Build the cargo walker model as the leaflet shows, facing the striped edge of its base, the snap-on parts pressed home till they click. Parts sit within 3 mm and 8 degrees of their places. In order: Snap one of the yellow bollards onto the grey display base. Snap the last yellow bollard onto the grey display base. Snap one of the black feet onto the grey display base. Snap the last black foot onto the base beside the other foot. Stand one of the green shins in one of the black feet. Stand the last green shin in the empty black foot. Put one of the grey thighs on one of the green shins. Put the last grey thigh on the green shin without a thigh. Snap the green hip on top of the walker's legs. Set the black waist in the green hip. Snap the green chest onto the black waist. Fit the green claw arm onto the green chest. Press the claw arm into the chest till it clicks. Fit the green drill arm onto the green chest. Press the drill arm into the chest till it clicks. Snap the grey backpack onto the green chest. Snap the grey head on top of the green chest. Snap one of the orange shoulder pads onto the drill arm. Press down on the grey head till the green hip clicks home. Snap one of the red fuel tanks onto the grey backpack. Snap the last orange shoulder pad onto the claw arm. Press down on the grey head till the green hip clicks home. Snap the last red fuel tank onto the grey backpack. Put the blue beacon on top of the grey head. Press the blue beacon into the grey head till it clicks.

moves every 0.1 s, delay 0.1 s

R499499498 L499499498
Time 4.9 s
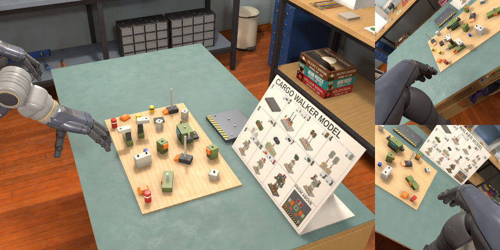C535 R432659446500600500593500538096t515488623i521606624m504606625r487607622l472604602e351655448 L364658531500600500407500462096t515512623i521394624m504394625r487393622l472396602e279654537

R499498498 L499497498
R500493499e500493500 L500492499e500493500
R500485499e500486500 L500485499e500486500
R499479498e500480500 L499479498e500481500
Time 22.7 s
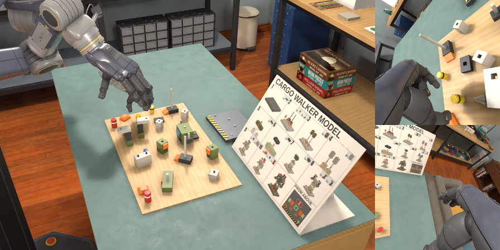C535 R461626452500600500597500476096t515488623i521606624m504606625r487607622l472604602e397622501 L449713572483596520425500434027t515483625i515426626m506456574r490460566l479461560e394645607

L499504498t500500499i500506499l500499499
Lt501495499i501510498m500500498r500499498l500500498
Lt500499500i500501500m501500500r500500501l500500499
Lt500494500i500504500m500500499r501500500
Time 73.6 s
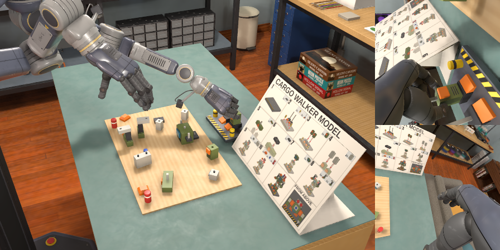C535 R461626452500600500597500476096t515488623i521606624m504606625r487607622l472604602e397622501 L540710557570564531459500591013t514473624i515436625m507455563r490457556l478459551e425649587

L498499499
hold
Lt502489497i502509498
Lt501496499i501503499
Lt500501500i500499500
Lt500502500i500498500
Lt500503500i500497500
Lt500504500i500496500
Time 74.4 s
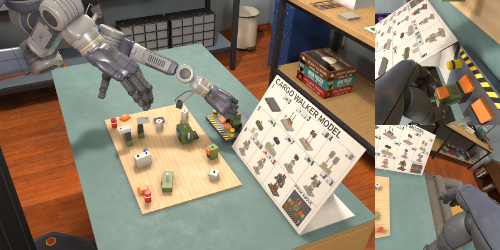C535 R461626452500600500597500476096t515488623i521606624m504606625r487607622l472604602e397622501 L540710557570564531459500591017t514476624i515433625m507455563r490457556l478459551e425649587

Lt501512500i500488500m500501505r500502504l500501502
Lt501510500m500500506l501502505
Li500492500m500500506r500502507l500501504
Lm499500506r500500504
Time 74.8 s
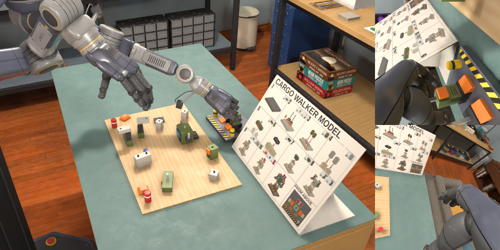C535 R461626452500600500597500476096t515488623i521606624m504606625r487607622l472604602e397622501 L540710557570564531459500591033t515486624i515421625m507455569r490459560l478460555e425649587

Lr500500502l500500502
Li500499500m500501504r500500502
Lr500500502
Lr500500502l500500502
L499495499r500500502e505491502
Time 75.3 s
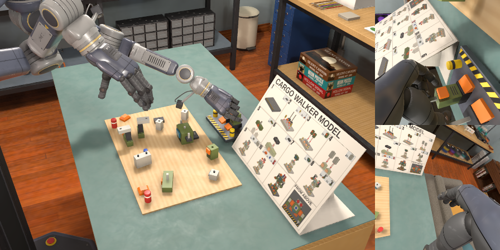C535 R461626452500600500597500476096t515488623i521606624m504606625r487607622l472604602e397622501 L540710557570564531459500591033t515487624i515420625m506456574r490459564l478460557e425649587

L499485499e507480508
L499474499r500501501l501500501e508472512
L498465498500499501500e510460515
L497461497e511451514
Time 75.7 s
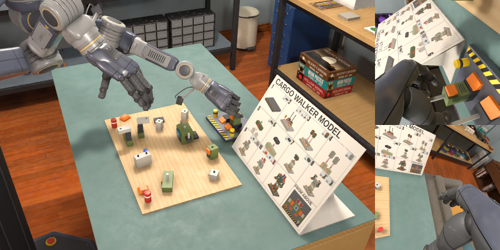C535 R461626452500600500597500476096t515488623i521606624m504606625r487607622l472604602e397622501 L540703557570564532459500591033t515487624i515420625m507456574r490460566l478460559e429636592

L496469495499497503500e509463507
L495479493498494505500
L495484491497492504500
L494490488496488506500
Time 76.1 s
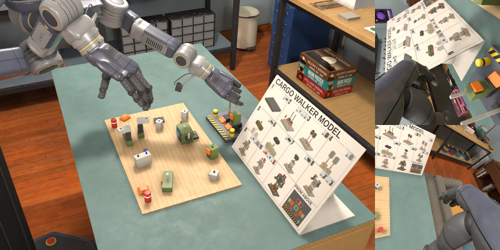C535 R461626452500600500597500476096t515488623i521606624m504606625r487607622l472604602e397622501 L539691556565568535454499589033t515487624i515420625m507456574r490460566l479460559e431626595

L492499483493481510500
L491505479490475512500e511519480
L490508478488473512500
L490509477487473511500
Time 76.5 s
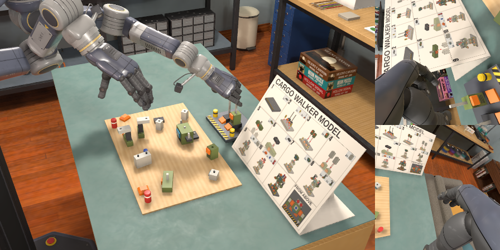C535 R461626452500600500597500476096t515488623i521606624m504606625r487607622l472604602e397622501 L535692548541581542429500570033t515487624i515420625m507456574r490460566l479460559e434635588

L489510478486473510500
L488510479485473509500
L488511479484473507500e506510482
L488511479483474504500e504510485
